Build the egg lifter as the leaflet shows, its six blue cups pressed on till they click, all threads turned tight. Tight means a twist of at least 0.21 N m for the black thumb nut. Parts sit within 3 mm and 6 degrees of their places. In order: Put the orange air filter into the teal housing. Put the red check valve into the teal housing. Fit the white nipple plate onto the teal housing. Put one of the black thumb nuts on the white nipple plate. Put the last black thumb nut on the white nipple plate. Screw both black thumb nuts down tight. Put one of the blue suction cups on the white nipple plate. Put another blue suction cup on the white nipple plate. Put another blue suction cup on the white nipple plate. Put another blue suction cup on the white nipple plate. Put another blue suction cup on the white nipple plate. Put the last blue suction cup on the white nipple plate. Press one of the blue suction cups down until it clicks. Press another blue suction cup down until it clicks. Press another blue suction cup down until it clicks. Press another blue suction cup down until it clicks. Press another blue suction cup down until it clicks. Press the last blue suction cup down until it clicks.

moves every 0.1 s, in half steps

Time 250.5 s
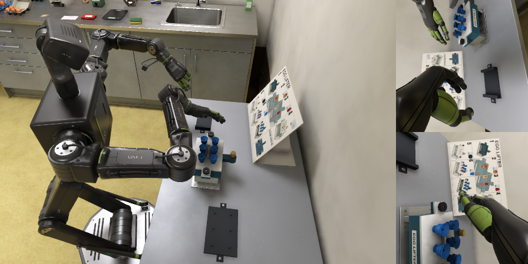C544 R510687445530587461579500562009t556595583i520620617m503619623r484624613l460612595e490652373 L487683522547585525452500588038t516480624i523427625m507426625r490460566l479461559e386645559

Rt479461508i494424517m502410463r506408475l515431495
Rt468455495i499444501m503446454r506432450l516434466
Rt476468493r502474455l505463460
Rt487484496i501489497r501497481l505492472
Rt496496499m500499498r500500494l503500490
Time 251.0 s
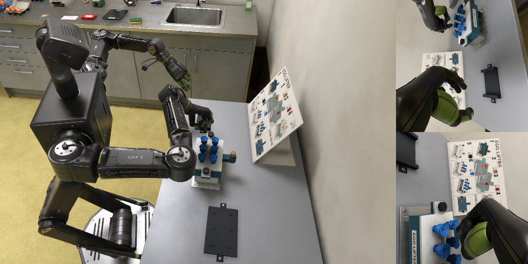C544 R510687445530587461579500562000t523547582i517549625m506544579r490540568l477538562e490652373 L487683522547585525452500588038t516480624i523427625m507426625r490460566l479461559e386645559

R498498497500502500500t497498498i500497499m500499495l501500496
R498498497507508496500t498498498i500499500
R498500497516516491500
R497504495519520489500
R494506494521524488500
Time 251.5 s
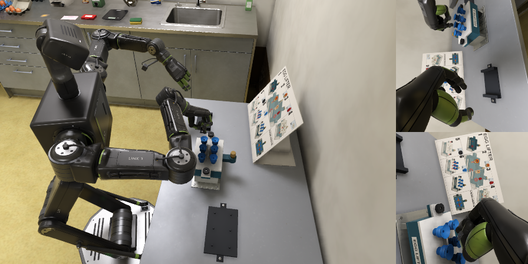C544 R509688445531589467585489551000t521545580i517548625m506543575r490540566l478538560e489655373 L487683522547585525452500588038t516480624i523427625m507426625r490460566l479461559e386645559

R495504496524526486500e500500500
R497504495524524486500e501488502
R497502495523524487500
R494504494523524487500
R495502496521522488500
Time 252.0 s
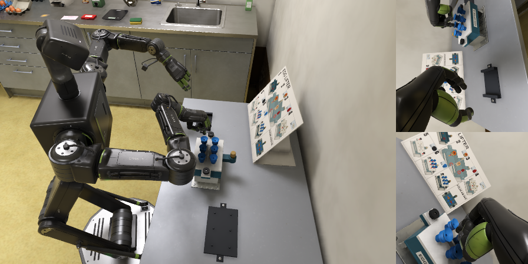C544 R509690445536591480592469525000t521545580i517548625m506543575r490540566l478538560e489657374 L487683522547585525452500588038t516480624i523427625m507426625r490460566l479461559e386645559

R497504495517520490500
R498502497512514493500
R496502497509508495500
hold
R498498497502502499500
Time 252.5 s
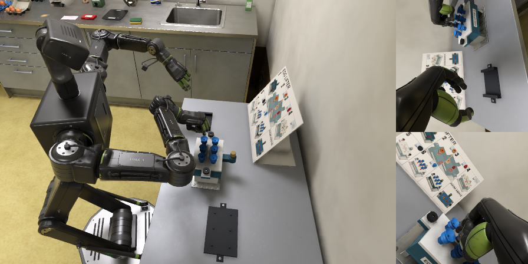C544 R509691445539591485592463513000t521545580i517548625m506543575r490540566l478538560e489660375 L487683522547585525452500588038t516480624i523427625m507426625r490460566l479461559e386645559

hold
hold
R500510500497500499500
R500522500
R499522498
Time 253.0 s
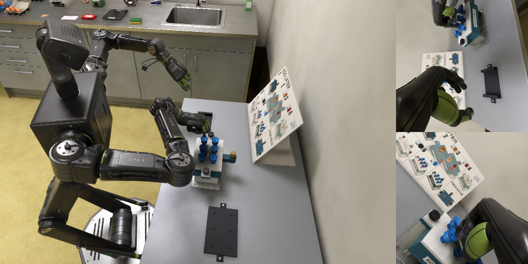C544 R509694445539591484592463513000t521545580i517548625m506543575r490540566l478538560e488661375 L487683522547585525452500588038t516480624i523427625m507426625r490460566l479461559e386645559

R498518497
R496514497
R494512497
R492518498
R492522498
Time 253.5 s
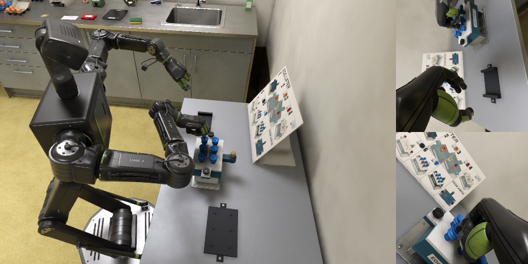C544 R508696445540590484591461512000t521545580i516552626m506543575r490540566l478538560e488664375 L487683522547585525452500588038t516480624i523427625m507426625r490460566l479461559e386645559

R493526495i501495498
R493530495i501494498
R495530496i501494498
Ri502491497
Ri502489497
Ri502487496
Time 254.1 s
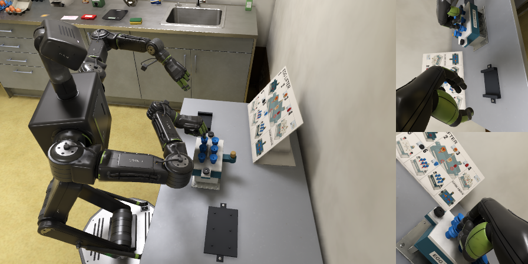C544 R507696445542590485591460512000t521545580i516558627m506543575r490540566l478538560e488665376 L487683521547585525452500588038t516480624i523427625m507426625r490460566l479461559e386645559

R503526494i502486496
R506516494i502486496
R509504495i503485495e503488496
R510492494i503485495e503484496
R508484493i503486495
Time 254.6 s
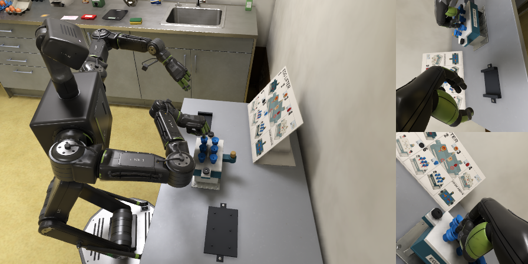C544 R509695445539590484592462513000t521545580i518544623m506543575r490540566l478538560e488662375 L488683522547585525452500588038t516480624i523427625m507426625r490460566l479461559e386645559

R500478484i502489496
R492478470i499500500
R492486457i498503501
R492494449i498504501
R494504457i499504501
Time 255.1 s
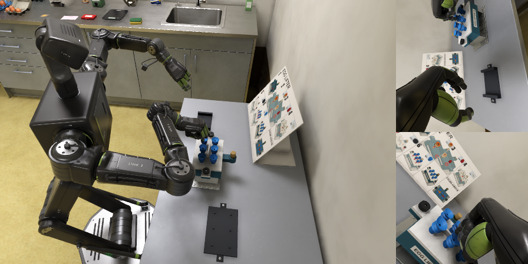C544 R508692435539591484592463513000t521544580i518544623m506543575r490540566l478538560e488661367 L487683522547585525452500588038t516480624i523427625m507426625r490460566l479461559e386644559

R495512471i499504502
R497514486i500501500
R495514496i500499500
R495514498i500499500
R492514498
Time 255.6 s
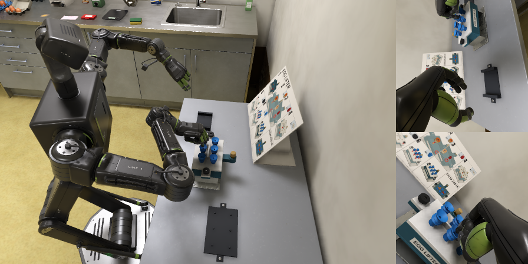C544 R507695433540590484592462513000t521544580i517548624m506543575r490540566l478538560e488663364 L487683522547585525452500588038t516480624i523427625m507426625r490460566l479461559e386644559

R489520497i500501500e500502504
R491526496e499506503
R491530496i500499500
R490536494i501497499
R493536492i501495499
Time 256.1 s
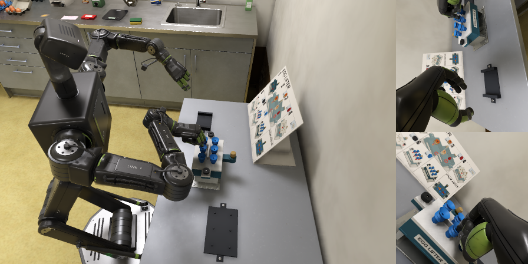C544 R505696433542590485591460512000t521544580i516554626m506543575r490540566l478538560e487664365 L487683522547585525452501588038t516480624i523427625m507426625r490460566l479461559e386645559

Ri501492498
hold
Ri502488497
R503530494i502487496
R508518493i502486496
R513504495i503484495
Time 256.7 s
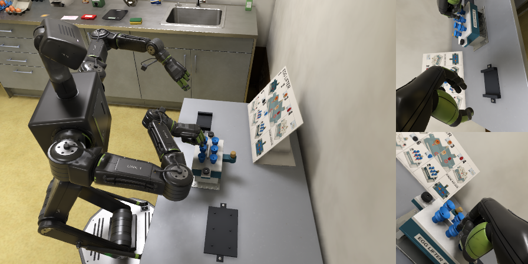C544 R505696433542590485591460512000t521544580i516555627m506543575r490540566l478538560e488664365 L487683522547585525452500588038t516480624i523427625m507426625r490460566l479461559e386645559

R516492496i503484495
R513482495i502487495
R503476485
R492478470i500501500
R490486457i499506502
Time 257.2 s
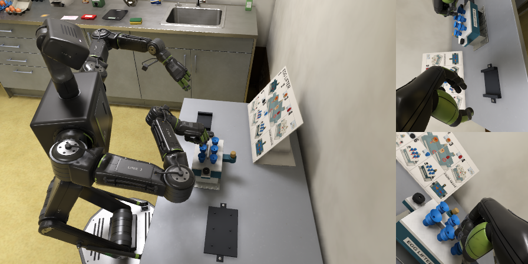C544 R507693431539591484592463513000t521544580i519540621m506543575r490540566l478538560e488662361 L487683522547585525452500588038t516480624i523427625m507426625r490460566l479461559e386644559

R492494449i499507503e494490453
R494504457
R495512471
R497514486
R498514497
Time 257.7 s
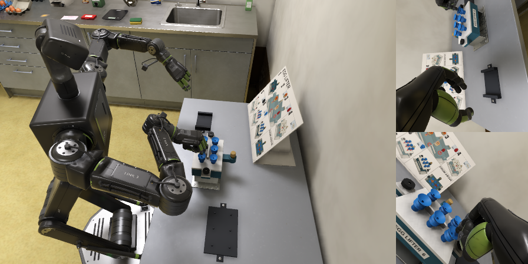C544 R506694421539591484592463513000t521544580i517548625m506543575r490540566l478538560e486661352 L487683521547585525452500588038t516480624i523427625m507426625r490460566l479461559e386644559

R495514498
R489516497
R486518496
R488524495
R488530495
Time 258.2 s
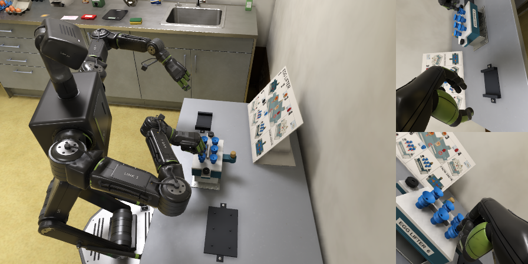C544 R504696421541590485591461512000t521544580i516554626m506543575r490540566l478538560e486664352 L487683522547585525452500588038t516480624i523427625m507426625r490460566l479461559e386644559

R490536494i501494498
R493534492i501493498
R496532493
Ri501490498
Ri502489497
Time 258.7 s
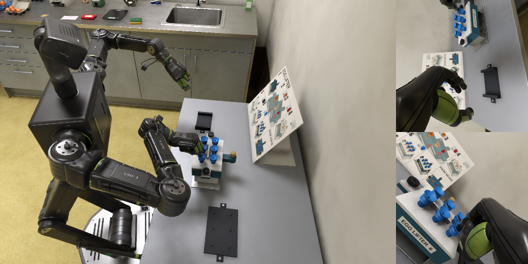C544 R503697421542589485590459512000t521544580i516558627m506543575r490540566l478538560e485665353 L487683522547585525452500588038t516480624i523427625m507426625r490460566l479461559e386644559

R500528496i502486496
R509516495i503482495
R515502494i503480494
R516490496i503481494e503484496
R514480497i503483493e504478495
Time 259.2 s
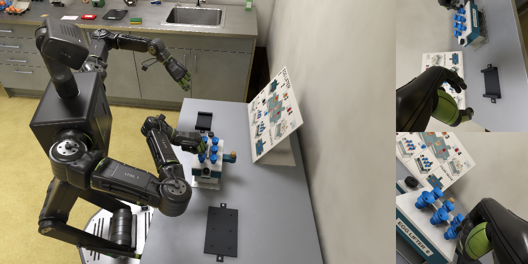C544 R505696421540590484592462513000t521544580i517546624m506543575r490540566l478538560e486663352 L488683522547585525452500588038t516480624i523427625m507426625r490460566l479461559e386645559

R519474496i502488495
R525476495i500501500
R538486490
R547496490i499504502
R539506492i499505502
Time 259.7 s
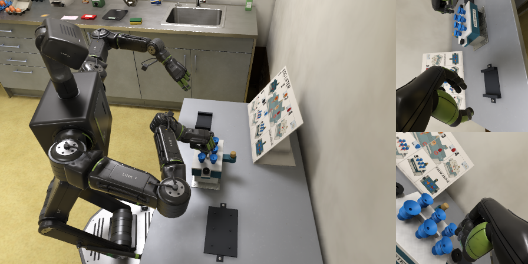C544 R514692420539591483592463513000t521544580i518543622m506543575r490540566l478538560e485659348 L487683522547585525452500588038t516480624i523427625m507426625r490460566l479461559e386644559

R524512494i499504502
R510514497i499504501
R499514498
R492514498
R489516497
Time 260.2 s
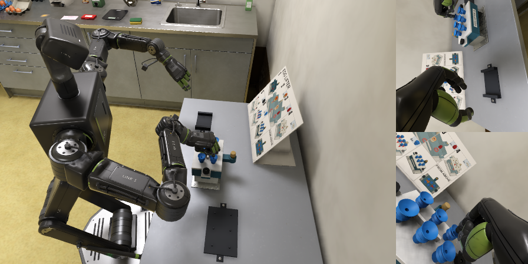C544 R517695419539591484592462513000t521544580i517548624m506543575r490540566l478538560e485661347 L487683522547585525452500588038t516480624i523427625m507426625r490460566l479461559e386644559

R489520497i499504501
R486528496i500497500e499508503
R488534495
R490536494i502490497
R493536492i502488497
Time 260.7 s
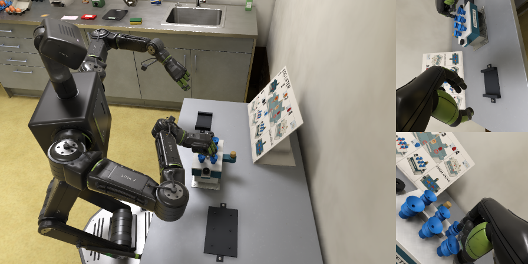C544 R515697420542589485591459512000t521544580i515558627m506543575r490540566l478538560e485662348 L487683522547585525452501588038t516480624i523427625m507426625r490460566l479461559e386644559

Ri503485496
R499534494i503483495
Ri503483495
R502532495i503482494
R506518494i503480494
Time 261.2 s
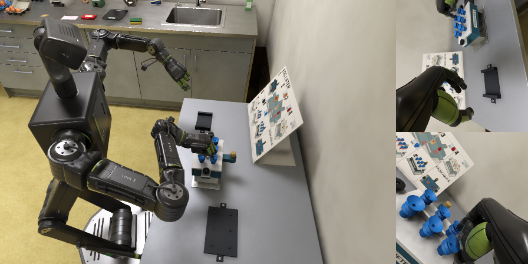C544 R514697420543589485590459512000t521544580i515558627m506543575r490540566l478538560e484662348 L487683521547585525452500588038t516480624i523427625m507426625r490460566l479461559e386645559

R511504496i504479493
R514492497i504480493
R512480500i503484494
R505476513i499490495
R501478527i496499499
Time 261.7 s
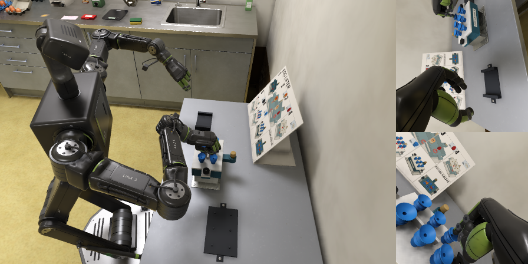C544 R518693421539591484592463513000t521543580i521540622m506543575r490540566l478538560e485660349 L488683521547585525452500588038t516480624i523427625m507426625r490460566l479461559e386644559

R502488540i497505502e513490543
R505496545i499505502
R504506537i499506503
R503512521
R499514507i499503501
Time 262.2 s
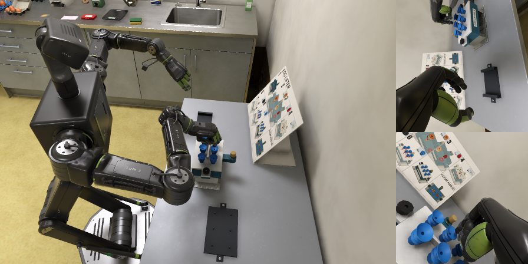C544 R519693431539591483592463513000t521544580i518547624m506543575r490540566l478538560e488660359 L487683522547585525452500588038t516480624i523427625m507426625r490460566l479461559e386644559

R497514499
R494514497
R492514498
R492518498
R491524496i500501500
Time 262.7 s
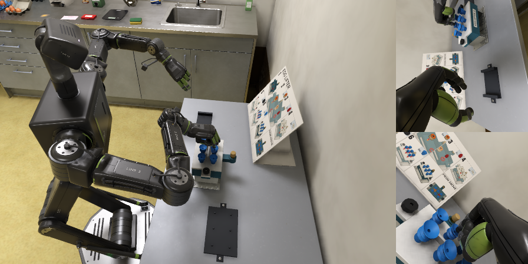C544 R518696431540590484591461512000t521544580i517550625m506543575r490540566l478538560e487662359 L487683522547585525452500588038t516480624i523427625m507426625r490460566l479461559e386644559

R491528496i500499500
R490534494i500498500
R489538492
R489542492
Ri501493498
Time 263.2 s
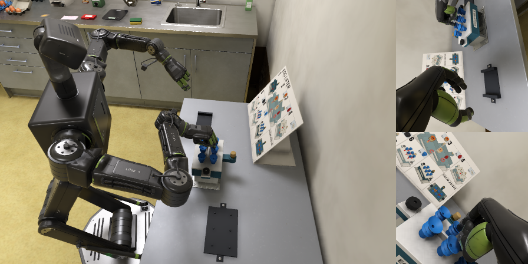C544 R516697432542589485590459512000t521544580i515558627m506543575r490540566l478538560e487664360 L486683522547585525452500588038t516480624i523427625m507426625r490460566l479461559e386644559

R499540494i502490498
Ri502487497
Ri502485496
R503536494i503483495
R509522495i503482495e501498497
R513506495i503481494e503488496
